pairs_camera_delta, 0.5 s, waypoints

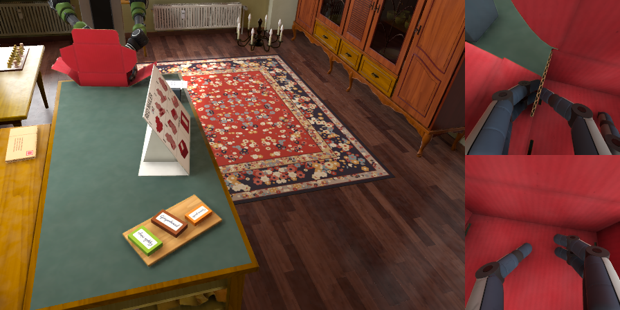R -690 -407 1957, 3 100 1, -94 3 -34, 34, tips 0 -25 145, 12 26 146, -12 26 146. L -553 -410 1957, 8 99 -12, -97 5 -24, 0, tips 0 2 142, 12 -10 148, -12 -14 149. Base. Camera 942, 6 -79 -61

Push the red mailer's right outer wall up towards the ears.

R: position x=+9 y=+26 z=-28 rotation rx=+0.4 ry=-4.2 rz=-3.1 grip=+5 thumb thumb_x=+0 thumb_y=-4 thumb_z=+1 index index_x=+0 index_y=+1 index_z=+0 middle middle_x=+0 middle_y=+0 middle_z=+0 | L: position x=+2 y=+9 z=-2 rotation rx=+0.7 ry=-3.4 rz=-1.7 thumb thumb_x=+0 thumb_y=-8 thumb_z=-3 index index_x=+0 index_y=+12 index_z=-5 middle middle_x=+0 middle_y=+21 middle_z=-10 | base forward=+0 left=+0 turn_left=+0.0
